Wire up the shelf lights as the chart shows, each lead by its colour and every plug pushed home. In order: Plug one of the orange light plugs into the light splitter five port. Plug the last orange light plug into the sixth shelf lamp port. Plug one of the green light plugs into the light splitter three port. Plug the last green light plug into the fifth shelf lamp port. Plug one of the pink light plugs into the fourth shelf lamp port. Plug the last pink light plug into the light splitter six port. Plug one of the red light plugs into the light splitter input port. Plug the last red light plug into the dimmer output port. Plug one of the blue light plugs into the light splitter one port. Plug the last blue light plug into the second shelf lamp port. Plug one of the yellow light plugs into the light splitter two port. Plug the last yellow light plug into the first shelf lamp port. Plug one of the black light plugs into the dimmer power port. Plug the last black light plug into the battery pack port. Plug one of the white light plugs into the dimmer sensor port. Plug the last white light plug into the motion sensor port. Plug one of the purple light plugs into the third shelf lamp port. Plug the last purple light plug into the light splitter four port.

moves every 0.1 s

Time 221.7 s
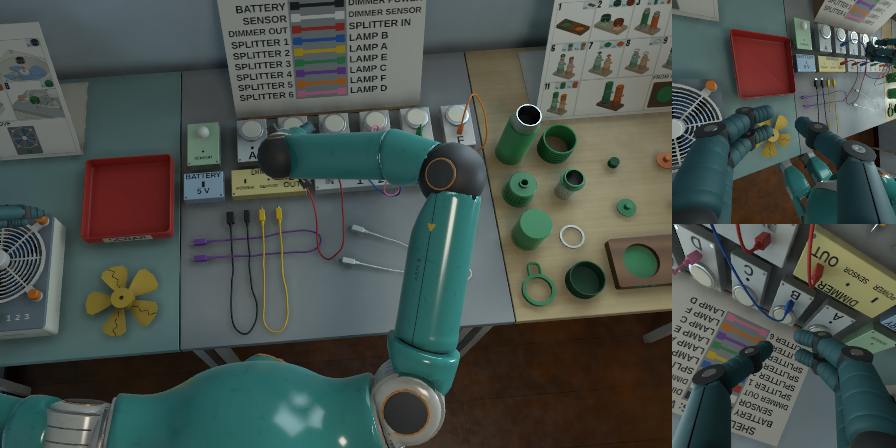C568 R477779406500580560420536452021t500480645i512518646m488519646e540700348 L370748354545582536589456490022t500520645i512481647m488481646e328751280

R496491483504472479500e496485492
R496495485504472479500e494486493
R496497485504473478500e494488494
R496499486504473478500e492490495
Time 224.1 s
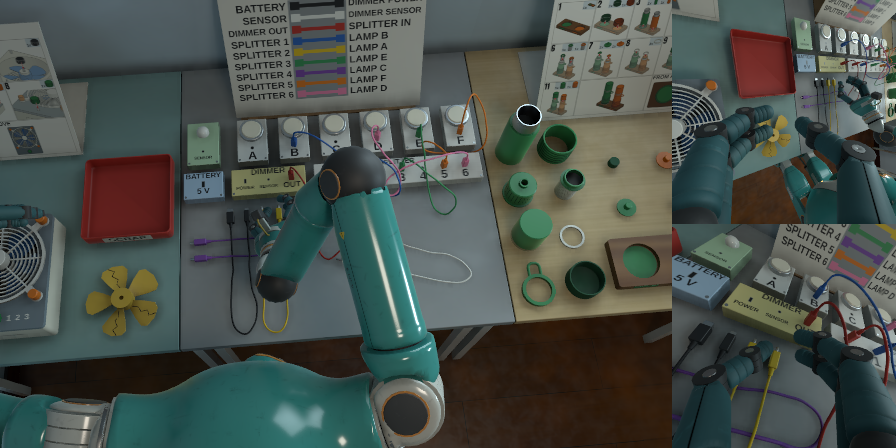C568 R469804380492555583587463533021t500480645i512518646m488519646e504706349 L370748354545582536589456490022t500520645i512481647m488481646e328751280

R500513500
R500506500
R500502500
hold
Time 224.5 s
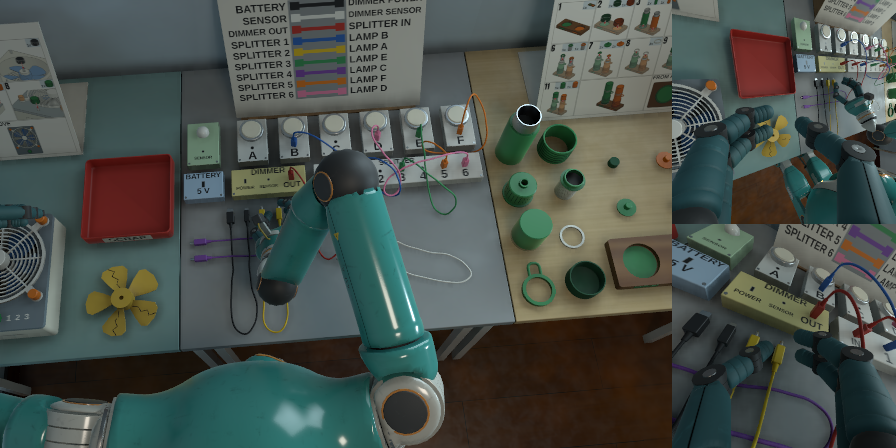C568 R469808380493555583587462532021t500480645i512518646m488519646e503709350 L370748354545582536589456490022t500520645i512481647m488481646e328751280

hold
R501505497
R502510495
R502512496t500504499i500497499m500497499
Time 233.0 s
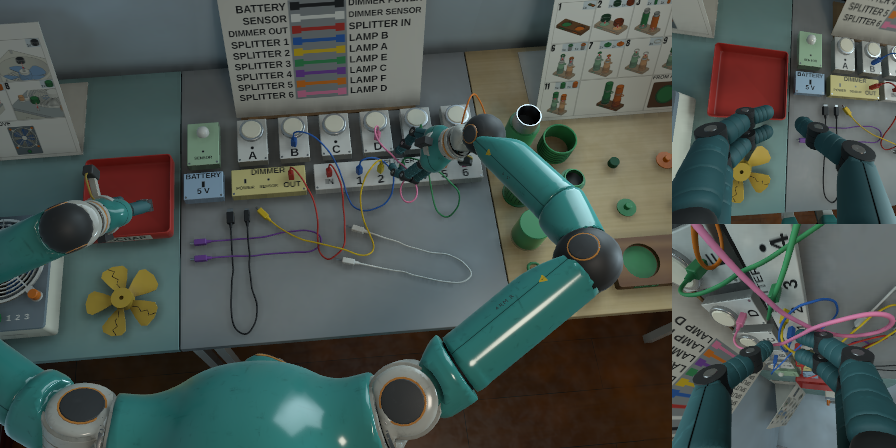C568 R534789400447582523487519403022t500480646i512519647m488518646e589717323 L409765366505585553599489509022t500520645i512481647m488481646e338742309

R517459480511485495500 L551522514505492513500
R515462479514480494500 L553522514506492513500e566508564
R513468479515477493500 L553523513506492513500e566490552
R511471479516476492500 L551525513505491513500e569475543
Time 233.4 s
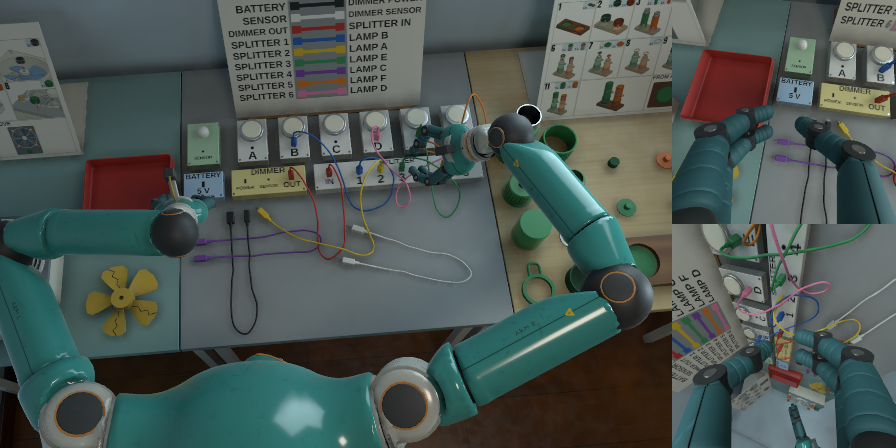C568 R540773391448582524520539410021t500480646i512519647m488518646e596715309 L432775372482579559598507521022t500520645i512481647m488481646e365744337

R510474479517475492500 L550526514505491513500e574472534
R510477480517474492500 L549527514505491514500e579477526
R509477481517474492500 L548528513506491514500e584481516
R509480480517474491500 L547531513505491514500e585489507
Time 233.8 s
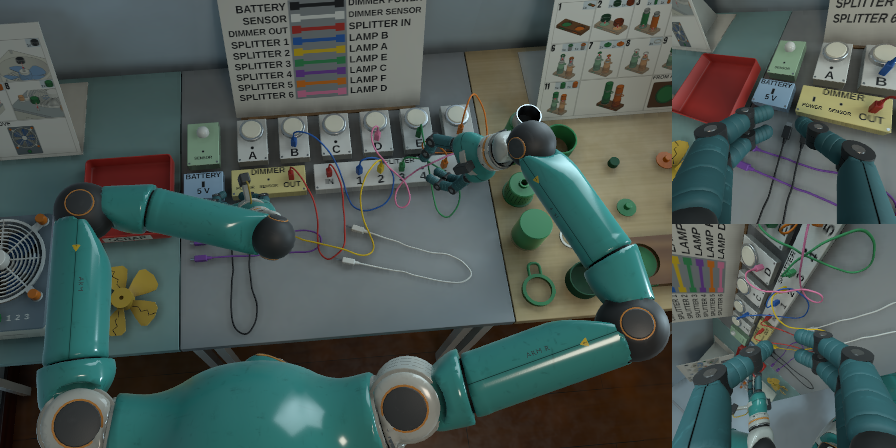C568 R544764383449582525552553433021t500480646i512519647m488518646e600717299 L451785377460569560591523535022t500520645i512481647m488481646e400734349

R508479481518474491500 L541533511505492513500e583493497
R508482481517474491500 L531540507505492512500e574503490
R507480483518474491500 L519537505504494509500e554506488
R507484483517474490500 L507533502e528509493
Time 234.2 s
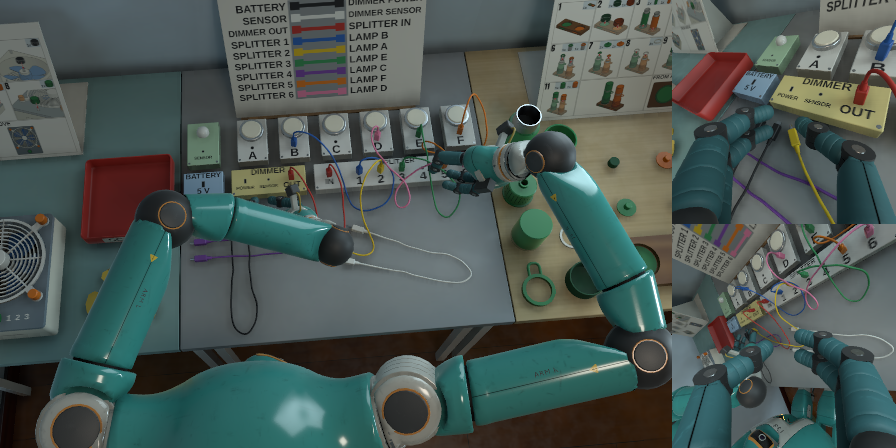C568 R548754374450582528580556481021t500480646i512519647m488518646e602719290 L465802382440554559580536548022t500520645i512481647m488481646e432734346

R506484484517475491500 L501522500e511504497
R504486486515477492500 L499513499e506499498
R504489490512481493500 L500507499e504497498
R503494493508487495500
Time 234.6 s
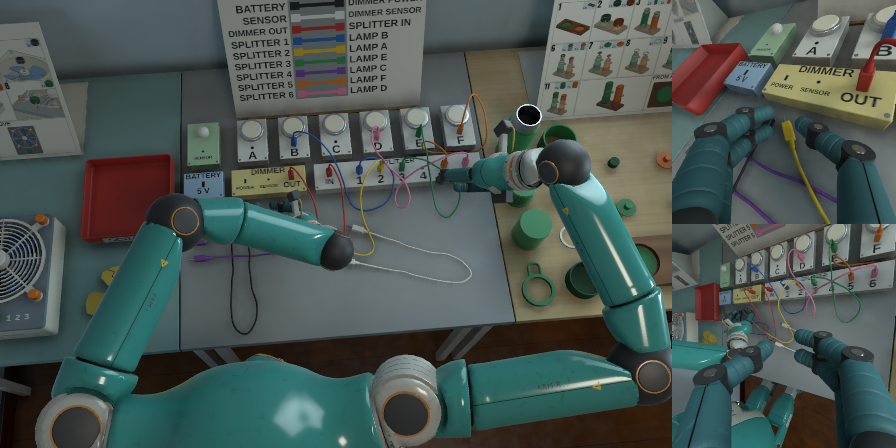C568 R550749369450582529587547516021t500480646i512519647m488518646e604722285 L464807381440555559580536548022t500520645i512481647m488481646e436734344

R501497497505492497500
R500499499
hold
hold
L500504499
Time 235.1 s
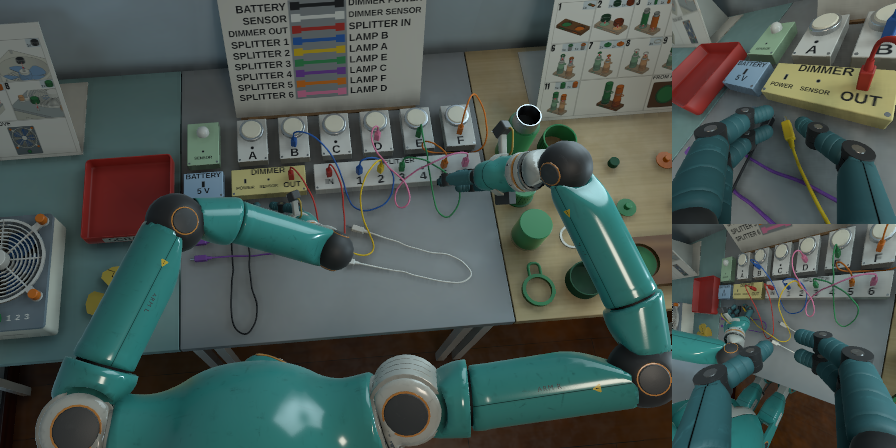C568 R550748368450582529586544524021t500480646i512519647m488518646e604722284 L464807381441555559580536547022t500520645i512481647m488481646e436734344

L500508499501501500500e503502499
L500511499t500496499i500503499m500503499e505502498
L501511500t500497500i500503500m500503500
L501510500t500496500i500504500m500504500
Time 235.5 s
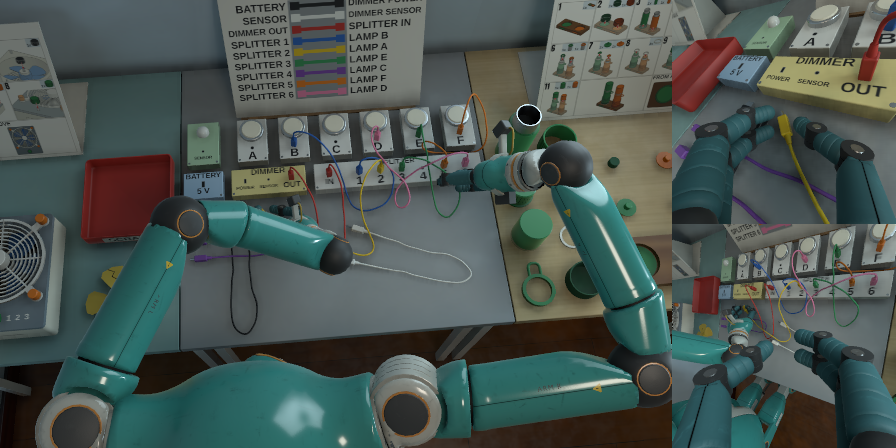C568 R550748368450582529586544524021t500480646i512519647m488518646e604722284 L465811381441554560581536547017t500518645i512483646m488483646e438736344

L500508500t500496501i500504501m500504501
L499505500t500496500i500504500m500504500
Lt500496500i500505500m500505500
Lt500496500i500506500m500505500
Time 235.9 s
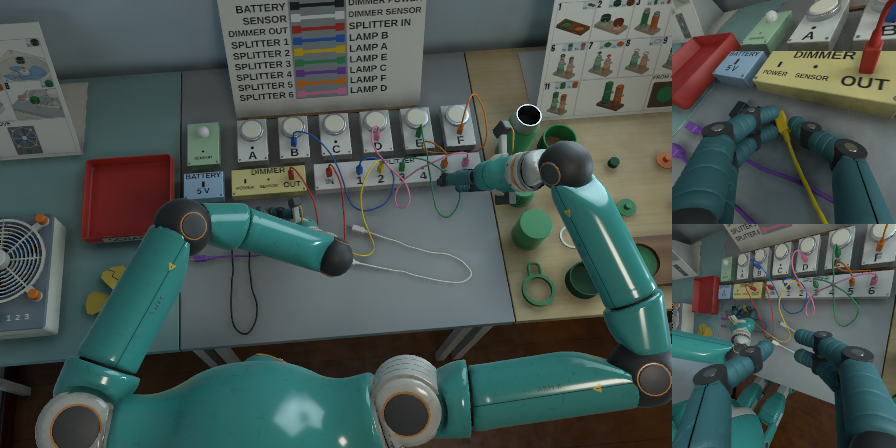C568 R550748368450582529586544524021t500480646i512519647m488518646e604722284 L465813381441554560581535547008t500513645i512488647m488487647e438738344

Lt500501500i500505500m500502500
Li500505500m500500499
Lt500496499i500503499m500505499
Lt500486495i500509496m500512496
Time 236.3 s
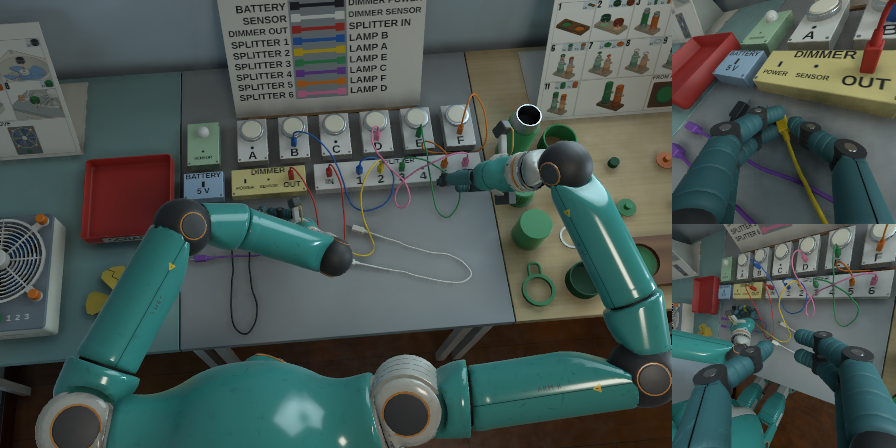C568 R550748368450582529586544524021t500480646i512519647m488518646e604722284 L464813381441554560581535547004t500512645i512493647m488488647e438738344

Lt500478489i500515492m500518492
Lt500478487i500515491m500522489
L500500500t500479488m500524488
L500499500t500481490i500510495
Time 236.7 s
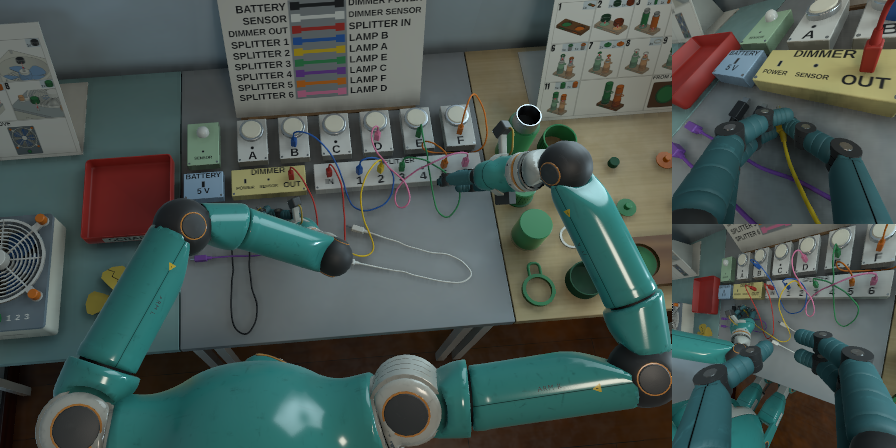C568 R550748368450582529586544524021t500480646i512519647m488518646e604722284 L465813381441554560581536547000t500507643i512501642m488487647e438738344

L500496500
L500488501t500486494i500505498m500521491
L499479502500499498500t500492497i500501500m500516494
L497469506501498491500t500494497i500499500m500514494
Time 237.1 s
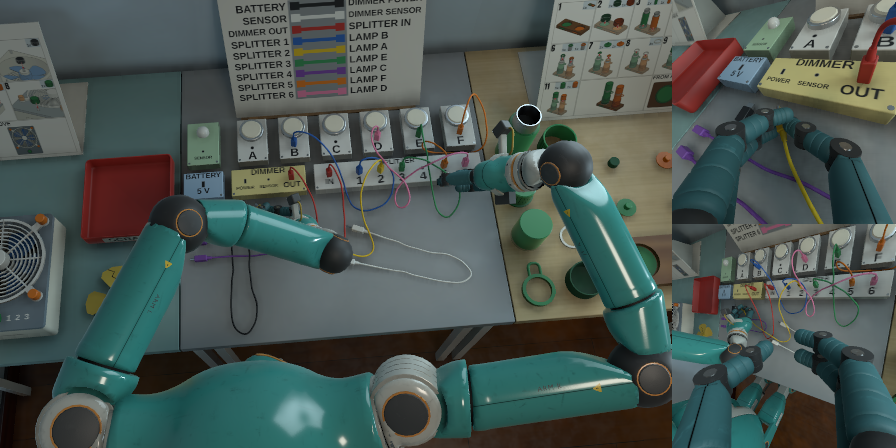C568 R550748368450582529586544524021t500480646i512519647m488518646e604722284 L464808381442555560581535547000t500508644i512501643m488487648e437734344

L495463510502497484500t500493497
L493464514503495477500
R500500500 L492469516503493471500
L492474518502491469500
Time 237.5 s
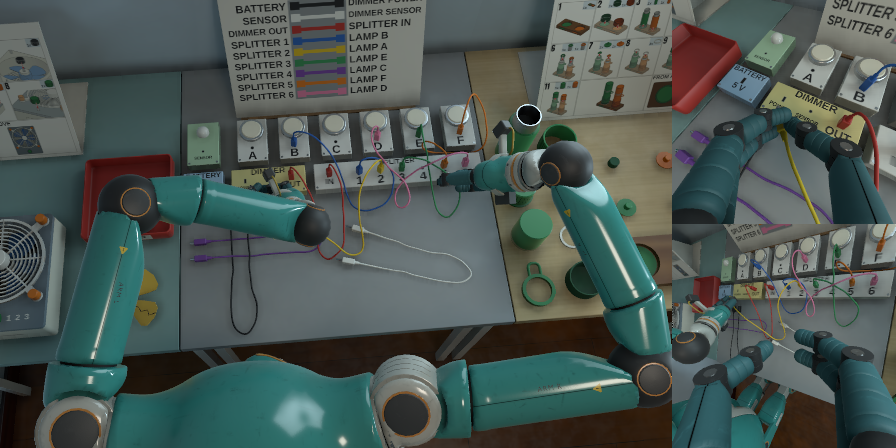C568 R550748368450582529586544524021t500480646i512519647m488518646e604722284 L462793387459570559584505554000t500508645i512499643m488487647e419721347

L491479519500490468500
L491484520498489468500
L491487521496488469500
L491490521494487470500t500491496i500502499m500515493
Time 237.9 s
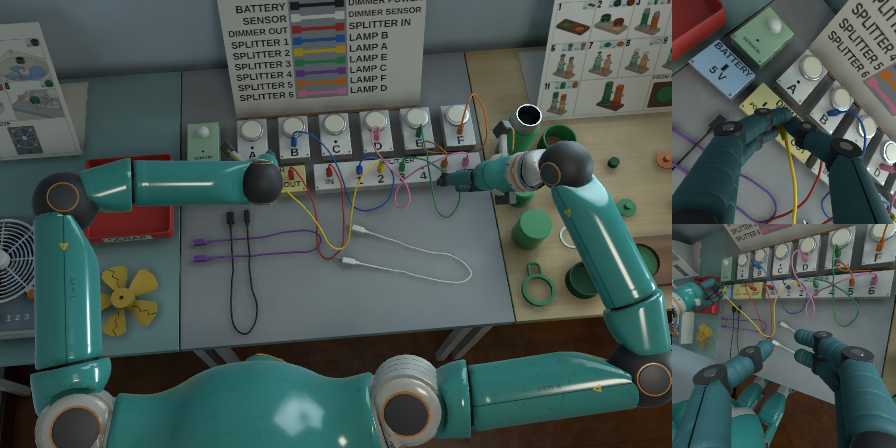C568 R550748368450582529586544524021t500480646i512519647m488518646e604722284 L459786395487585552567469567000t500508645i512499643m488487647e396720346

L491492522493487470500t500492497m500514494
L491494523491487470500t500490496i500503499m500516493
L490497523489486471500t500491496i500502499e472516494
L490501524487486472500t500489494i500504498m500517492
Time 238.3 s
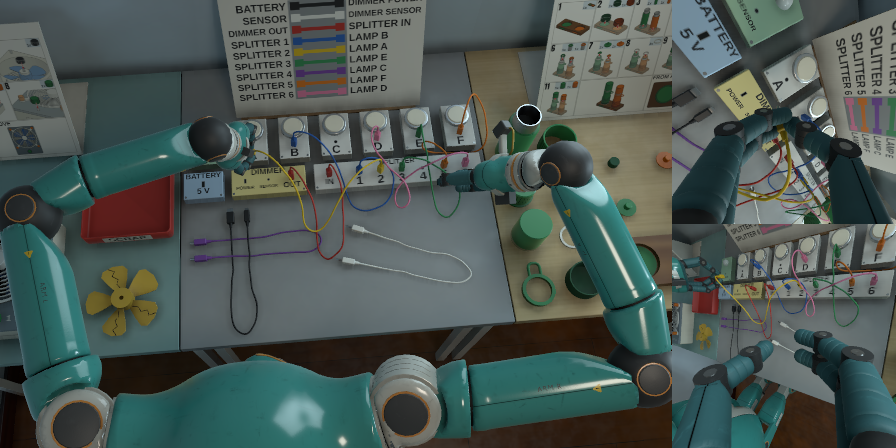C568 R550748368450582529586544524021t500480646i512519647m488518646e604722284 L456783404514590541538457582000t500508645i512500643m488488647e381727344

L491504524485486473500t500491496i500502499m500515493
L492510525483487475500t500489495i500504498m500517492
L492516525483488477500t500487493i500505497m500519491
L493525521486490482500t500484492i500507496m500521490
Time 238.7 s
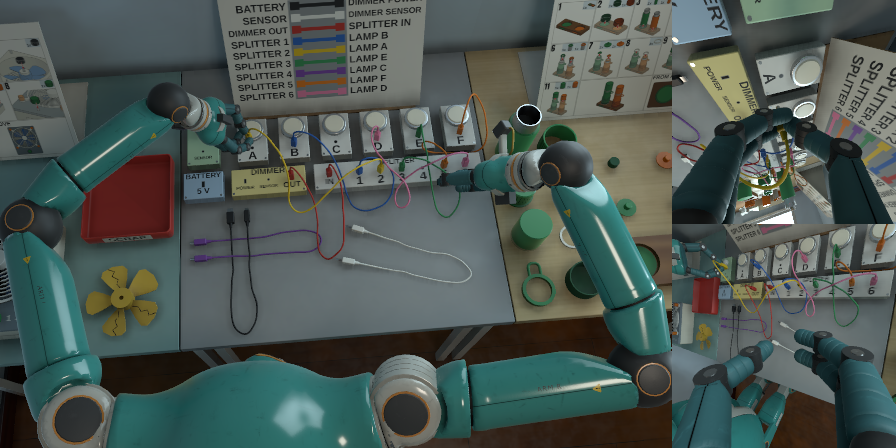C568 R550748368450582529586544524021t500480646i512519647m488518646e604722284 L453787416545586523501473596000t500508644i512500643m488488647e379739344

L495531517490493488500t500486493i500506497m500520491
L498529510495497494500t500492497i500501500m500516493
L499521503t500494498i500500501m500515494
L500510500500500500500t500493497
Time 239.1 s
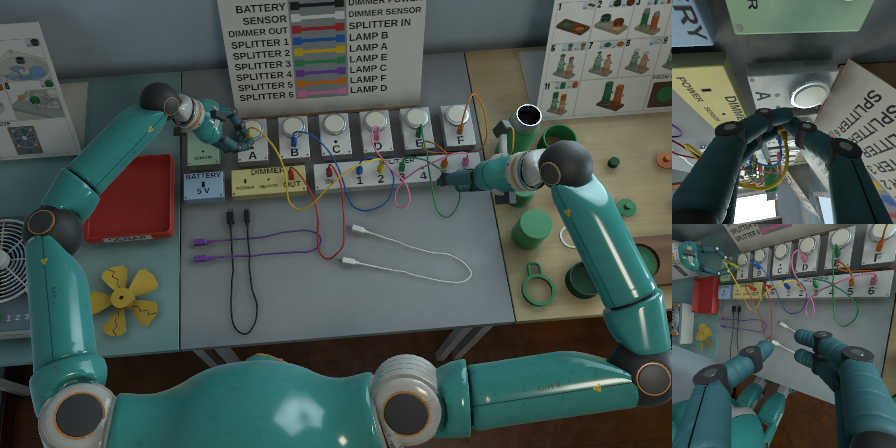C568 R550748369450582529586544524021t500480646i512519647m488518646e604722284 L452798420554582518493483598000t500508645i512500643m488488647e383748345

L500503500
hold
hold
L500504499505500502500
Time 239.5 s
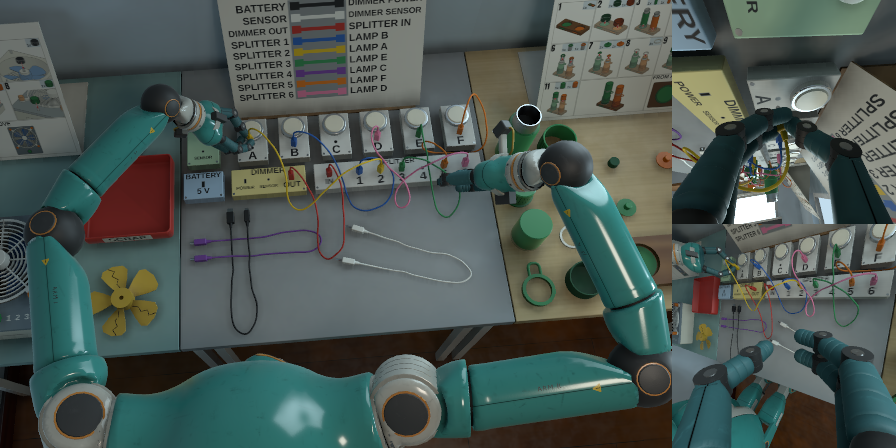C568 R550748368450582529586544524021t500480646i512519647m488518646e604722284 L452799421553583519493482598000t500509645i512500644m488488647e383748345

L500508499508500504500
L500509499506500503500
L500507500
L500505500
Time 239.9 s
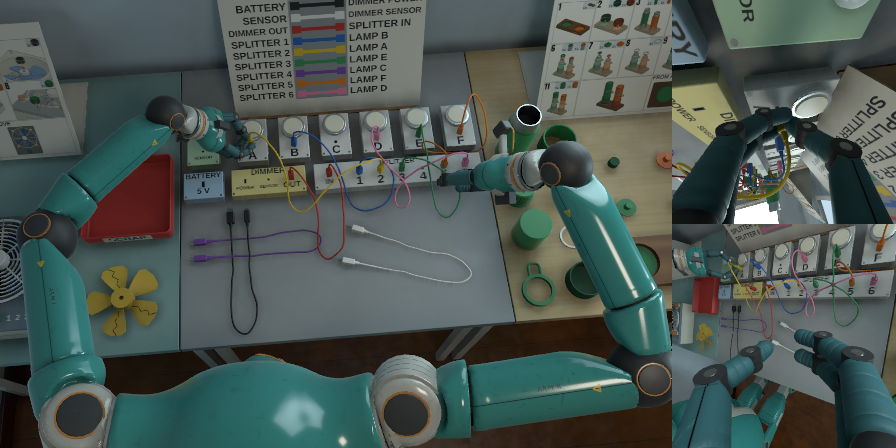C568 R550748368450582529586544524021t500480646i512519647m488518646e604722284 L452802420551583525494475597000t500509645i512500644m488488647e380749344

L500505500t500491496i500502499m500515493
L500506500t500488494i500504497m500517492
L500508500t500486493i500505497m500519491
L500510500t500484491i500507496m500520490
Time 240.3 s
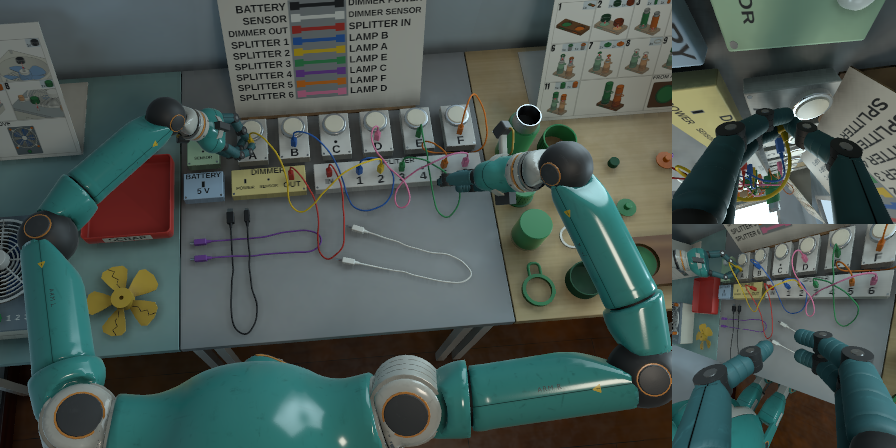C568 R550748368450582529586544524021t500480646i512519647m488518646e604722284 L452803420551582525493475597000t500508644i512501643m488488647e380750344

L500512500t500482491i500508496m500522490
L499514500t500480489i500509495m500524488
L499515500
L500515499
